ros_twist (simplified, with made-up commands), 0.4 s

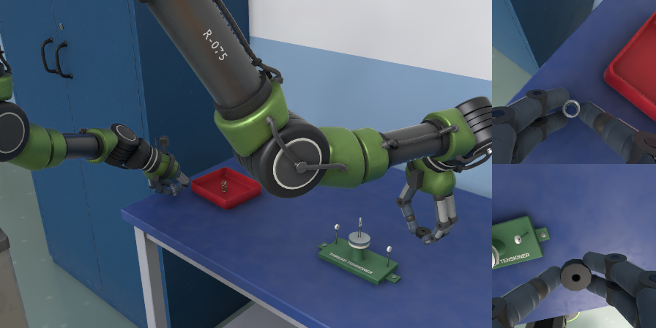R 589 -295 148, 0 0 -100, -6 -100 0, 17, tips 0 -18 145, 12 16 146, -12 17 146. L 460 343 35, 48 38 -79, 62 -78 1, 8, tips 0 12 145, 12 -13 147, -12 -13 147. Base. Camera -198 -751 708, 57 69 -44, 76 -65 -3

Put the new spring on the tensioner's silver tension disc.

right_twist: {linear: {x: 0.000, y: 0.000, z: 0.000}, angular: {x: 0.00, y: 0.00, z: 0.00}}
right_gripper: {position: 0.002}
right_thumb: {thumb_x: 0.000, thumb_y: 0.000, thumb_z: 0.000}
right_index: {index_x: 0.000, index_y: 0.000, index_z: 0.000}
right_middle: {middle_x: 0.000, middle_y: 0.000, middle_z: 0.000}
left_twist: {linear: {x: 0.000, y: 0.001, z: 0.029}, angular: {x: 0.00, y: 0.00, z: 0.00}}
left_gripper: {position: 0.000}
left_thumb: {thumb_x: 0.000, thumb_y: 0.000, thumb_z: 0.000}
left_index: {index_x: 0.000, index_y: 0.000, index_z: 0.000}
left_middle: {middle_x: 0.000, middle_y: 0.000, middle_z: 0.000}
cmd_vel: {linear: {x: 0.000, y: 0.000}, angular: {z: 0.000}}
